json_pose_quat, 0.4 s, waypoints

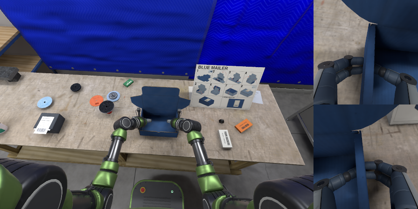R 540 -115 916, 56 -12 -82, -5 -99 11, 4, tips 0 -18 128, 12 3 128, -12 3 129. L 537 123 919, 58 -2 -81, 0 -100 2, 8, tips 0 13 127, 12 -11 128, -12 -12 128. Base. Head 3 57. Camera 96 5 1793, 54 3 -84, 5 -100 0
{"right": {"position": [0.540, -0.115, 0.916], "rotation": [0.059, 0.953, -0.009, 0.296], "gripper": 0.004, "thumb": [0.000, -0.018, 0.128], "index": [0.012, 0.003, 0.128], "middle": [-0.012, 0.003, 0.129]}, "left": {"position": [0.537, 0.123, 0.919], "rotation": [0.012, 0.952, 0.001, 0.306], "gripper": 0.008, "thumb": [0.000, 0.013, 0.127], "index": [0.012, -0.011, 0.128], "middle": [-0.012, -0.012, 0.128]}, "base": [0.000, 0.000, 0.000], "head": [0.050, 1.000]}

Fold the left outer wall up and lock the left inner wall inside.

{"right": {"position": [0.538, -0.113, 0.904], "rotation": [0.064, 0.946, -0.006, 0.317], "gripper": 0.000, "thumb": [0.000, -0.004, 0.119], "index": [0.012, -0.005, 0.123], "middle": [-0.012, -0.007, 0.123]}, "left": {"position": [0.535, 0.121, 0.903], "rotation": [-0.045, 0.947, 0.019, 0.317], "gripper": 0.005, "index": [0.012, -0.010, 0.128], "middle": [-0.012, -0.010, 0.129]}, "base": [0.001, 0.000, 0.001]}
